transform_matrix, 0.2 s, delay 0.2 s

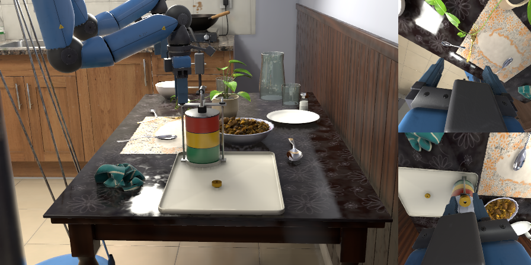R 435 -188 205, 0 1 -100, 15 99 1, 38. L 515 343 261, 0 0 -100, 0 -100 0, 94. Base. Camera 45 -1526 525, 30 91 -29, 95 -32 -3
right matrix: -0.989 0.145 0.005 0.435 0.145 0.989 0.006 -0.188 -0.004 0.006 -1.000 0.205; gripper: 0.038
left matrix: 1.000 0.000 0.000 0.515 0.000 -1.000 0.000 0.343 0.000 0.000 -1.000 0.261; gripper: 0.094
base: 0.000 0.000 0.000

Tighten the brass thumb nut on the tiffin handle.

right matrix: -0.987 0.163 0.005 0.435 0.163 0.987 0.006 -0.188 -0.004 0.006 -1.000 0.205; gripper: 0.016
